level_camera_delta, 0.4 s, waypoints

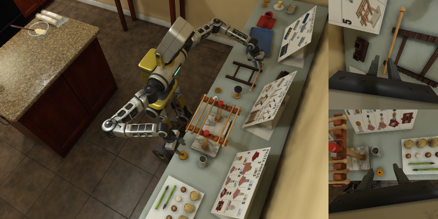R -27 1309 551, 43 89 -15, -33 0 -94, 55. L 563 1439 1238, 36 91 -19, -80 41 45, 23. Base. Camera 1572, -8 84 53, 100 10 0

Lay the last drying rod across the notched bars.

R500500500 L508610491500500500500 B500500500
